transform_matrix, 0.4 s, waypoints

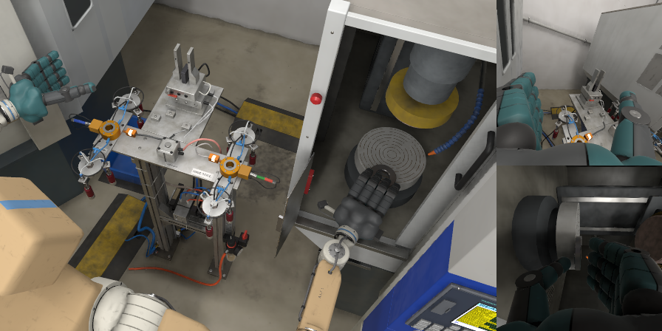R 660 -669 138, 96 -28 -5, 5 -1 100, 33, tips 0 -30 180, 43 28 183, 14 28 183, -14 28 183, -43 28 183. L 620 259 284, 89 -46 -7, -41 -86 31, 156, tips 0 97 180, 43 -93 183, 14 -93 183, -14 -93 183, -43 -93 183. Camera -138 -498 1350, 52 14 -84, 32 -95 4
right matrix: 0.276 0.049 0.960 0.660 0.961 -0.008 -0.276 -0.669 -0.006 0.999 -0.049 0.138; gripper: 0.033; thumb: 0.000 -0.030 0.180; index: 0.043 0.028 0.183; middle: 0.014 0.028 0.183; ring: -0.014 0.028 0.183; little: -0.043 0.028 0.183
left matrix: 0.205 -0.413 0.887 0.620 0.247 -0.855 -0.455 0.259 0.947 0.313 -0.073 0.284; gripper: 0.156; thumb: 0.000 0.097 0.180; index: 0.043 -0.093 0.183; middle: 0.014 -0.093 0.183; ring: -0.014 -0.093 0.183; little: -0.043 -0.093 0.183

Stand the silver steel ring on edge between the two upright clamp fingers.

right matrix: 0.279 0.048 0.959 0.669 0.960 -0.006 -0.279 -0.669 -0.007 0.999 -0.047 0.139; gripper: 0.026; thumb: 0.000 -0.029 0.180; index: 0.043 0.028 0.184; middle: 0.014 0.028 0.184; ring: -0.014 0.028 0.184; little: -0.043 0.028 0.184
left matrix: 0.205 -0.413 0.887 0.621 0.247 -0.855 -0.455 0.259 0.947 0.313 -0.074 0.284
